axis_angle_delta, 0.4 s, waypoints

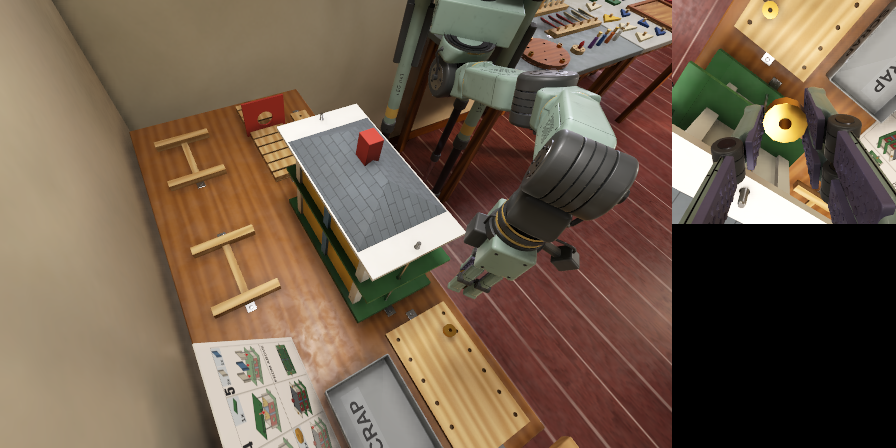R 861 28 310, 0 0 -100, 99 -16 0, 27. Base. Camera 1119 -164 771, -54 -7 -84, -23 97 7

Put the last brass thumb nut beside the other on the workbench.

position: 1.7 3.6 -11.6; rotation: 0.00 0.00 -1.00 28.5; gripper: 2.2
base: 0.0 0.0 0.0
